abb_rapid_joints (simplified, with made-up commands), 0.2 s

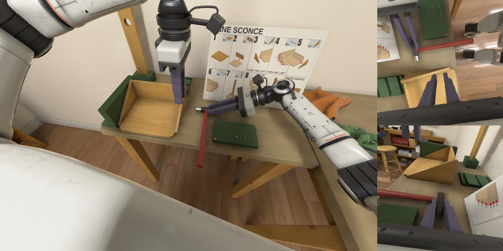R joints 62 14 -58 55 -69 71 -75, 550 69 18, -14 85 -50, 99 16 0, 21. L joints 105 39 -84 103 105 -102 -14, 431 162 153, 0 0 -100, -99 -17 0, 20. Torso joints 293. Base. Head 20 52. Camera 140 26 415, 58 21 -79, 34 -94 0
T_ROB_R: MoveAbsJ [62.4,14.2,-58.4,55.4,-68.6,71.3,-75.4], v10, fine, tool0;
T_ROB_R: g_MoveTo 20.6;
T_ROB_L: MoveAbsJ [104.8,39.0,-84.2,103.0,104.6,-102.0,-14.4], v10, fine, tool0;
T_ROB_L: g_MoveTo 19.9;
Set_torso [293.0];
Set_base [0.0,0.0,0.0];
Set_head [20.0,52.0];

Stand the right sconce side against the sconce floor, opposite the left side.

T_ROB_R: MoveAbsJ [62.4,14.0,-58.4,54.9,-68.5,71.5,-75.8], v10, fine, tool0;
T_ROB_R: g_MoveTo 0.0;
T_ROB_L: MoveAbsJ [104.8,38.9,-84.2,102.9,104.6,-102.0,-14.4], v10, fine, tool0;
Set_head [19.9,52.0];
